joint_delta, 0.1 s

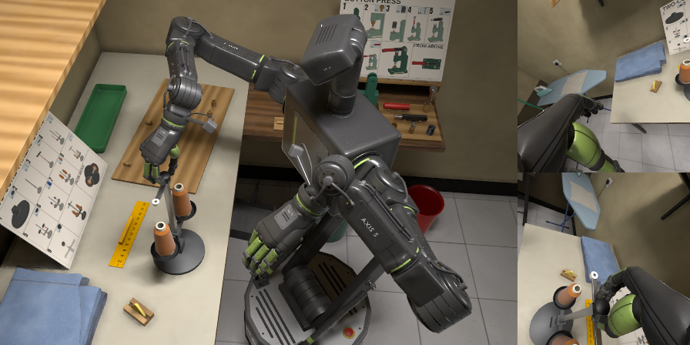R joints 113 45 -91 117 81 -74 55, 456 -105 357, 1 -1 -100, 93 36 0, 22, tips 16 28 124, 24 63 125, 6 67 126, -10 40 58, -21 40 53. L joints 124 70 -74 129 98 -101 60, 342 257 447, -1 -1 -100, -100 0 1, 96, tips 15 12 123, 21 -106 124, 4 -106 125, -13 -107 122, -28 -104 102. Torso joints 465. Base. Camera 633 724 1311, -31 -58 -75, -89 45 2

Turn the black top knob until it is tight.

R527440481503460385746486t500507498i500497499m500495498r500501500l500500499 L500500500500500500500500 B500500500
